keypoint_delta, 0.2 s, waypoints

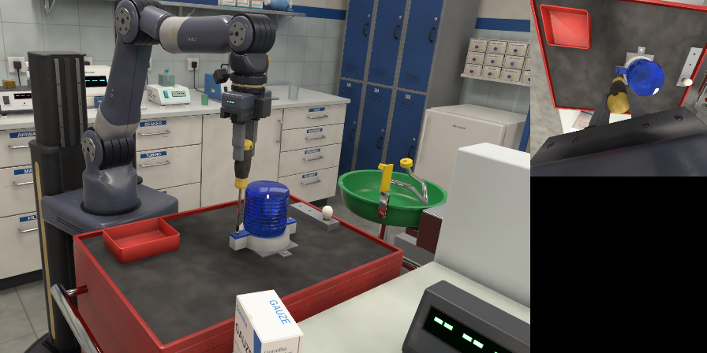R -25 250 868, -1 100 1, 49 0 87, 31. Camera 1358, 2 33 95, 100 -7 0

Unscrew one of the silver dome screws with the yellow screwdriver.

R500501501513501503487501494
